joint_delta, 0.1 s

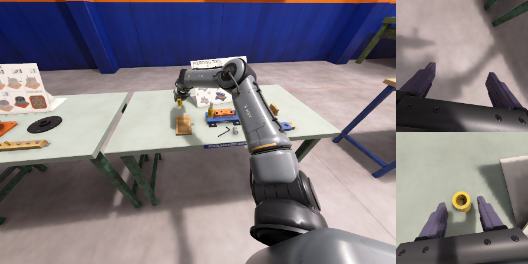R joints -39 126 -4 61 -31 11 -28, 537 -828 945, 41 -52 -75, -78 -62 0, 56. L joints 40 29 -52 91 -72 -40 -77, 503 96 634, 23 -25 -94, -36 -92 16, 94. Torso joints 257. Base. Head -73 43. Camera 184 -79 1396, 21 -70 -68, -96 -29 0

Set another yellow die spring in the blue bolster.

R440499523454524515507500 L500500500501500500500500 B500500500 E501500
